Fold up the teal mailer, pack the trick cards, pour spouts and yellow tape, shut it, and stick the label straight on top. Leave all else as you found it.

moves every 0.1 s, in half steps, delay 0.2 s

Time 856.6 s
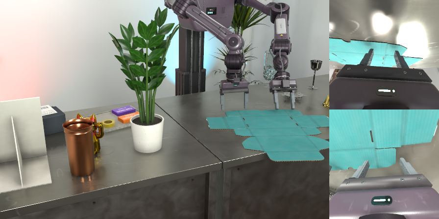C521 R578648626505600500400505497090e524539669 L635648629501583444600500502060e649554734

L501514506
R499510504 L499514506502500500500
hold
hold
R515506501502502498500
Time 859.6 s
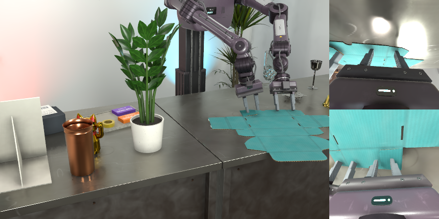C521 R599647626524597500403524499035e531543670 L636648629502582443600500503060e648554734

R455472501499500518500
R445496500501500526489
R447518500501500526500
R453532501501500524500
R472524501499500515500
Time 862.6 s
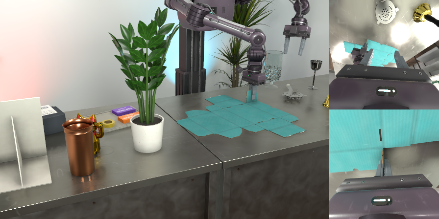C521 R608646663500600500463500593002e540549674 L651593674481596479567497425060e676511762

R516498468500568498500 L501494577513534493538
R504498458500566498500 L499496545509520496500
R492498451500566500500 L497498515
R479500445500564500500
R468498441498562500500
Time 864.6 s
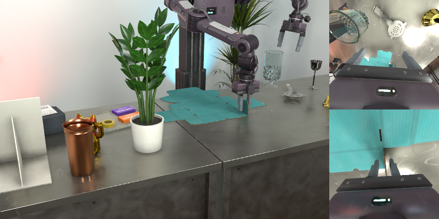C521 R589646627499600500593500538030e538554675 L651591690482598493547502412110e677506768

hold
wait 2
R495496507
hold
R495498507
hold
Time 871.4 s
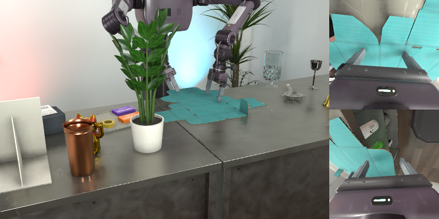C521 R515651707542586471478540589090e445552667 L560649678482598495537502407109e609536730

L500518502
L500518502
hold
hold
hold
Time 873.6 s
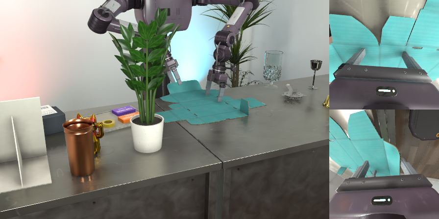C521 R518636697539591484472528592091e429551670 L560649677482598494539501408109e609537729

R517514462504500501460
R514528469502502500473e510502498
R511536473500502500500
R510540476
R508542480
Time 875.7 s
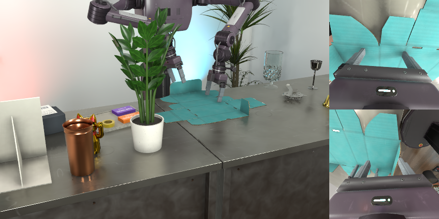C521 R517630685530595501437519575088e427540668 L560649677482598493539500408109e609537730

R462508481484418513500
R466518484486418513500
R478526490486422513500
R489532496486428513500
R498532498490438512500e550494486
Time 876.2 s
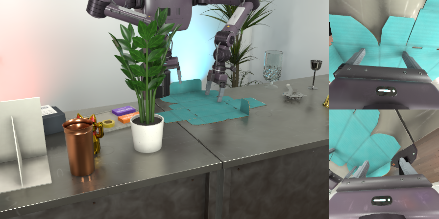C521 R507633680515599505401514507090e431535667 L560649677482598493539500408109e609536730

R502532500492450510500
R502548500495472505500
R498564500
R498554500
R500534500500500498500
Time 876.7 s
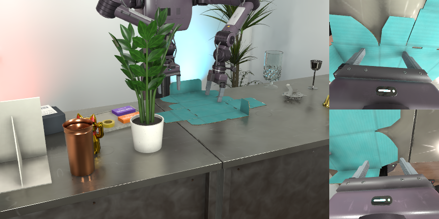C521 R506645680505600502407505463090e441538665 L560649677482598493539500408109e609536730

R502514500
R500512500
hold
hold
R508508500501498496500 L499518506504504501500
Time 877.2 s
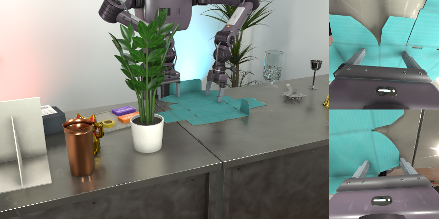C521 R506650680504600501407504463089e443540665 L560649677482598493539500408109e609536729

R513506504501496496500
R515504501
R513500502503498493500
R513492502506498487500
R513480502508498480500
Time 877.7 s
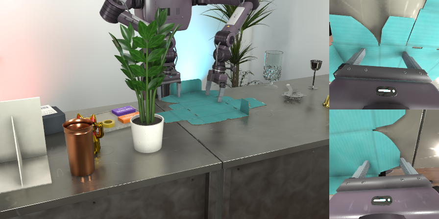C521 R506650680503600501408503462091e444540665 L560649677483598493539500408109e609536729

R515466501509498474500
R519454502510500469494
R528448507506500478500
R539450511502498489479e502476498
R552462516
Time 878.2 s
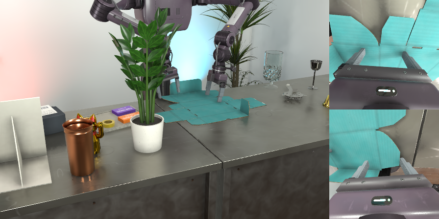C521 R507643681520598509410521462091e430537667 L560649677483598493538500408109e609536730

R567478522500498492474
R565502522 L495518507
R542518516503500495479
R527524511
R520530510
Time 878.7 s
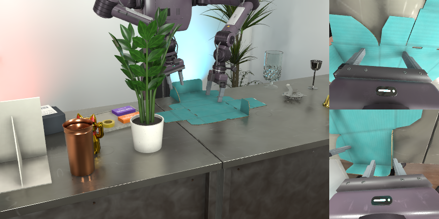C521 R519637685521597509411523462044e439537665 L561649677482598493538500407109e609536730

R518536511
R518538509
R513532506
R507522503
R502512502
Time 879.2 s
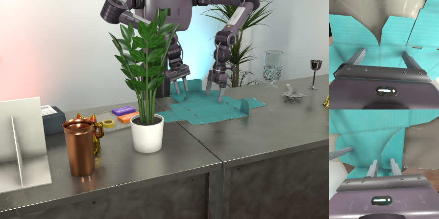C521 R524646687522597510411524462035e446543665 L561649677482598493538500407109e609536730

R502508502500500498500
hold
R500504502500500500515
R498478500
R494446499502500500540
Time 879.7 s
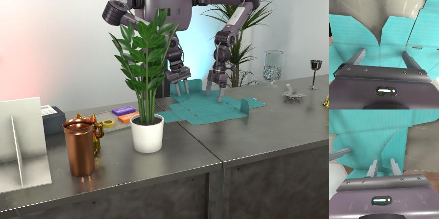C521 R524647687522597509411524462035e447543665 L561649677483598493538500407109e609536730

R487424494499500504540e485450497
R480422490496502511527e499442496 L495514507504504501500
R488446482500520510500 L496494509502522500500
R499476476505540507506 L498468509500544498497e492462489
R507492464511556506500 L498436500495558497500
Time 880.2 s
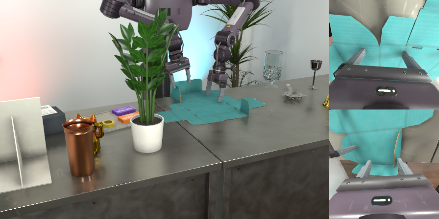C521 R522631686517598507409519464080e444533664 L561649677483598494535500407110e609536729

R508498458513566506524 L495418507495568495480
R509498451513574506500 L498424533494574491500
R508498447514580508500 L503438556492578491500e515456524
R510502445514582508500 L505466578492582491500e527478534
R514506448514580508500 L507492590492580491500e529496535
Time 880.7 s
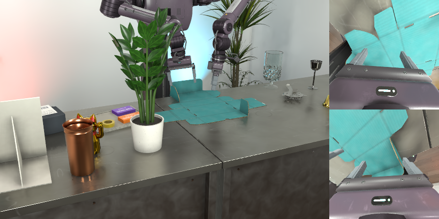C521 R524630673516598508404514525110e444536664 L560632682487599499474495403090e610519732

R512518457513576506500 L507512586493576493500e526514530
R506530470513570506500 L504526573493570493500e525534524
R501536485509560504500 L501542545495560493500e516546509
R499538496507548505500 L499554516495548495500e503552495
R498552500504528501500 L498564502497528496500e495558487
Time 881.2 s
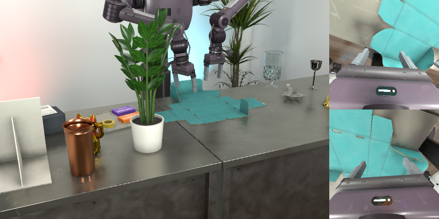C521 R527634662516598510445501584110e446543665 L562633703493600499417493445090e617524740

R498564500 L498568500e493554485
R498552502500500500500 L498554502
R499530504 L498534502
R499516504 L498514502
R496514503
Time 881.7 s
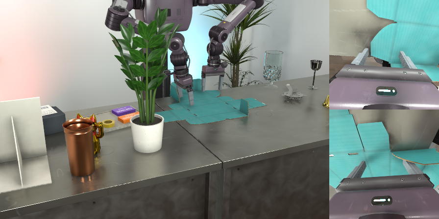C521 R527648661516598510461497592110e448550666 L562649703495600498408495461090e615535737

R496516503
R496518503
R496518503
hold
hold
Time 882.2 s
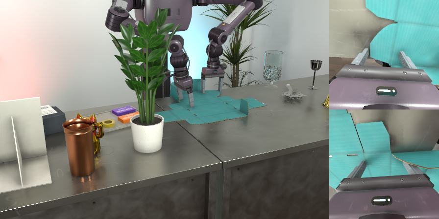C521 R527649661518598508461500592109e448551666 L562650703496600498408495461090e615535736

L502504502500502502500
L504504499500506502500e508512511
L495502495e503522507
L484502491
L484500489
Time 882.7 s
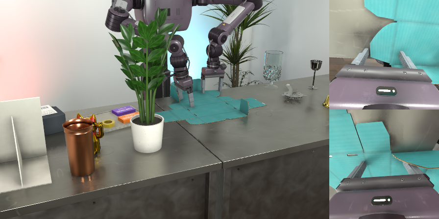C521 R527649661518598508461500592109e449550666 L562650703496600499407496463090e615538737

L488496492499500504500
L491488494494500511500
L491476494492500520500
L490462492489500527500
L486454491489500529494
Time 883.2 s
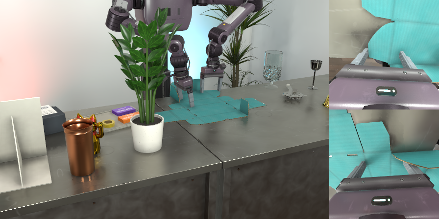C521 R527649661517598507460500592109e449550666 L560648703490599497408490463091e618537740

L477450488491502518500
L466452484495502507479
L451462477497500505500
L444478472497500505478
L446500474
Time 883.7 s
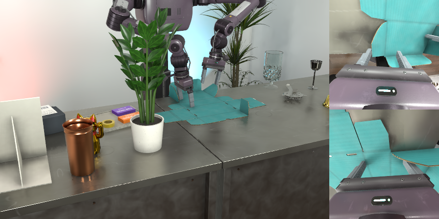C521 R527649661516598507460500592110e449550666 L556636701480598492410479463071e621533746

L451526477497502507478
L466548482
L480560490
L487560496e484528481
R495518507 L481538496e487520484
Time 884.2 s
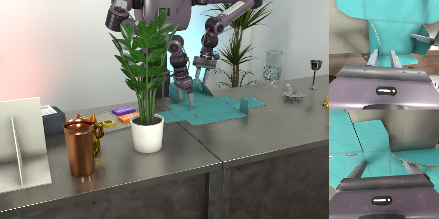C521 R527649661518598508460500592110e449550666 L546640696479597492410477464035e616537737

L483528497e490520490
L490522500e495514495
L496512499e495506495
hold
hold
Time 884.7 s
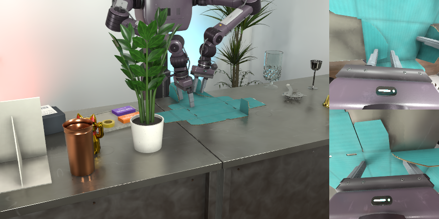C521 R527649661517598507460500592110e449550666 L543647695478597491410476464035e613541734

L502498500
L515478493502500498500
L534458487503500493497
L551468490505500483500
L559496499509500474489
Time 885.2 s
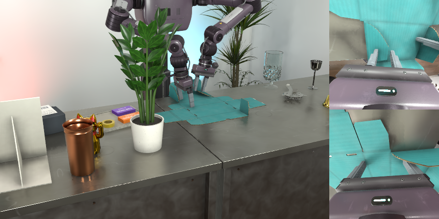C521 R527649661517598508460500592110e449550666 L546643694480598493409479464035e614538735

L557526499509500474500
L550542496506500478500
L530530498502500487500
L510510500
L502502502500500498500
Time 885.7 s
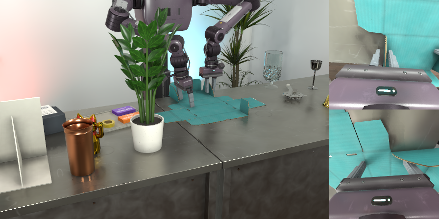C521 R527649661517598508460500592110e449550666 L560648693500600498407499463024e610537731

L500500502500500498476
hold
hold
hold
hold
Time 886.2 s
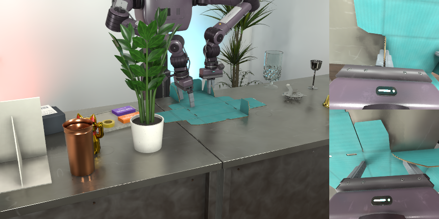C521 R527649661518598508461500592110e449550666 L559648693500600498407499463003e610537730

hold
R493494505
R493468505505498503480 L504500509
R501432504502500500500 L491500526
R500412508498502498500e486454492 L477500549
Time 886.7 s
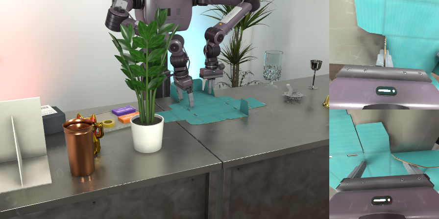C521 R527646661517598509461498592110e448549666 L560648693500600498407500463002e610537731

R498422523 L465500574e503506504
R498446533498502500500 L458500588e500510502
R500472522 L454500590e500512498
L458502586502498502500e493516495
R500500500 L465502572
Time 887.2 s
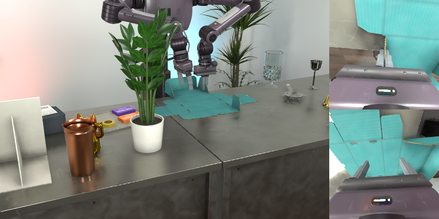C521 R527629666518598507462500593090e444541665 L551648712501600498407500463002e611539731

L472500556502500500528
L484500534
hold
hold
hold
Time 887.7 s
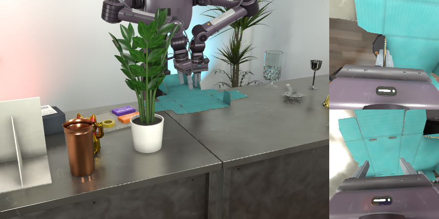C521 R527630666517598507462500593090e444541665 L545648724501600498408500462019e609542730

hold
L498492502
L498454502498500502500
L505416495499500504540
L530414466501500504540
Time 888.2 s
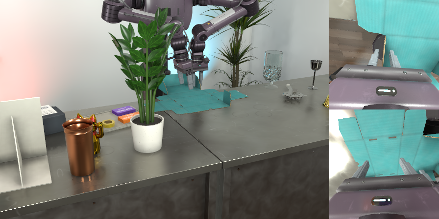C521 R527630666517598507462500593090e444541665 L545643724500600498408499462030e610540731

L556434434501500504540
L570462419499500506540e534460550
L567486424499500506540
L540498454500500502540
L509500486500500500533
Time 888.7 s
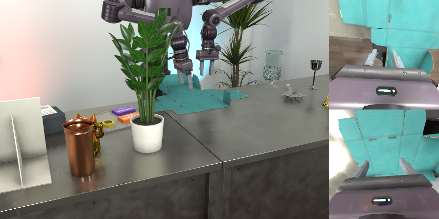C521 R527630666517598507462500593090e444540665 L559629708495600498408494462057e619527743

hold
hold
hold
L500500502
hold
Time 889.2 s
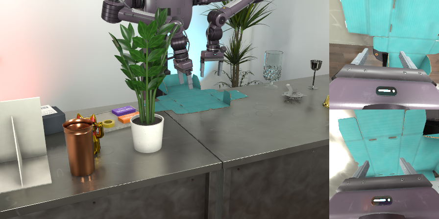C521 R527630666517598507462500593090e444540665 L560629706495600498408494462090e620527743

hold
hold
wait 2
R499498504
R499498506
hold
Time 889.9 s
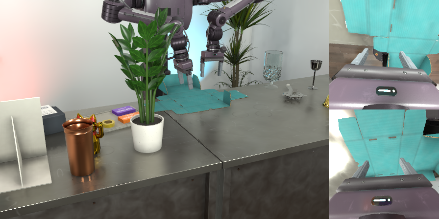C521 R527630666517598507462500593090e444540665 L560629706495600498408494462090e620527743

hold
R499530504 L500536502
R501564506 L503574504
R501578504 L501584504
R500572502 L500574502
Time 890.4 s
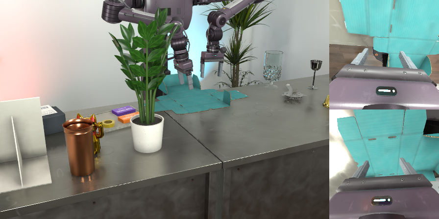C521 R527634667517598507462500593090e445544665 L561635706495600498408494462090e619532742

R498550502 L499554504
R496530503 L499532504e492516491
R498516502 L498512502e495504493
R498512502 L498504502e497502496
R500512502
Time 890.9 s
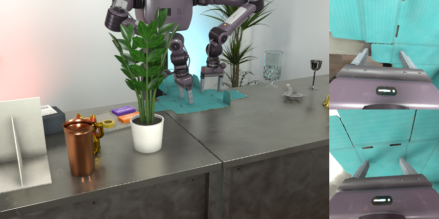C521 R527649667517598507462500593089e447551666 L561650706495600498408495462090e617538739

R500516502
hold
hold
L487502494
L477502488
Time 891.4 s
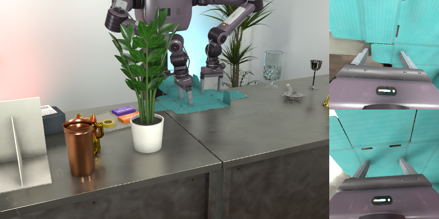C521 R527649667517598507462500593089e448551666 L561650706496600498408496462090e617538739

L477500488499502504500
R500516502 L486496492
L491488494496500511500
L491478494492500520500
L489464494489500527500
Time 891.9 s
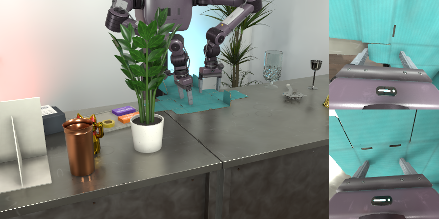C521 R527649667517598507462500593089e448551666 L559650705496600499407496462092e616539738

L484454493487502529494
L475452488492502520500
L466454484496500509478
L455464480
L444478476497502505462e483492467
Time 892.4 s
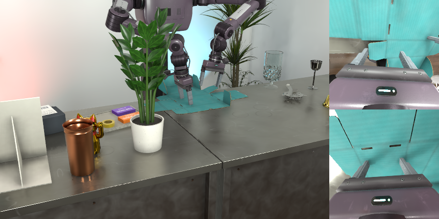C521 R527649667516598507462500593089e448551666 L557640704479597492410478463092e623535748

L442500475
R501516504 L451526479497502507477
L471546485
L484552493
L481538496
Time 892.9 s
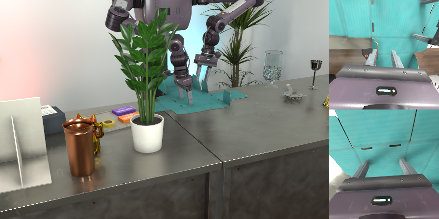C521 R527649667518598507462500592089e448551666 L546636699479597491410477464035e617536739

L481530496
L485526497
L491520498
L496512499
hold
